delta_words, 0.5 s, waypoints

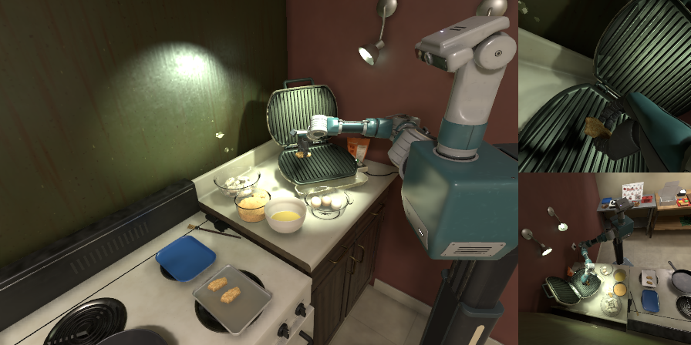R 168 574 1190, -3 99 15, -21 -15 97, 20, tips 15 29 125, 24 64 125, 6 64 125, -10 42 59, -21 41 53. Base. Camera 714, -4 49 87, 100 7 0

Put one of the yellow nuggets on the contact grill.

R left 2 down 46 near 3 tipright 1 close 13t500504499i500498499m500498500r500500504l501499504 B500500500
